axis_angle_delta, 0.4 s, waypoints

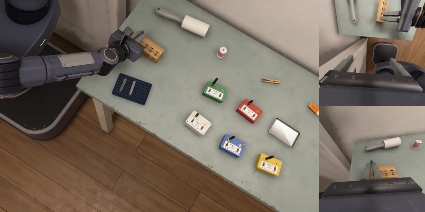R 492 240 100, 6 86 -51, 100 -7 0, 8. L 339 291 277, 0 0 -100, 0 -100 0, 110. Camera 760 -273 1147, -7 30 -95, 85 52 10

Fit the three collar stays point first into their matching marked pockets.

right position: 0.0 -0.1 -0.4; rotation: 0.98 -0.19 -0.08 5.1; gripper: 0.0
left position: 0.0 0.0 0.0
